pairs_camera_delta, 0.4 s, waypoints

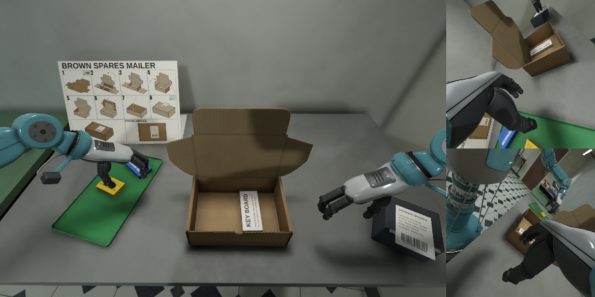R 275 144 477, 0 71 71, -100 -2 1, 76, tips 15 1 125, 21 93 125, 4 93 126. L -254 80 574, 0 71 70, -89 33 -33, 64, tips 15 -7 124, 21 -86 125, 4 -86 125. Base. Head 0 45. Camera 1380, 0 -71 -70

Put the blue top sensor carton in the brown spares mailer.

R: position x=+0 y=+0 z=+0 grip=-1 thumb thumb_x=+0 thumb_y=+0 thumb_z=+0 index index_x=+0 index_y=+0 index_z=+0 middle middle_x=+0 middle_y=+0 middle_z=+0 | L: position x=-23 y=-53 z=+119 rotation rx=+0.2 ry=-13.7 rz=-13.1 grip=+1 thumb thumb_x=+0 thumb_y=+0 thumb_z=+0 index index_x=+0 index_y=+0 index_z=+0 middle middle_x=+0 middle_y=+0 middle_z=+0 | base forward=+0 left=+0 turn_left=+0.0 | head pan=+0.1 tilt=+0.0
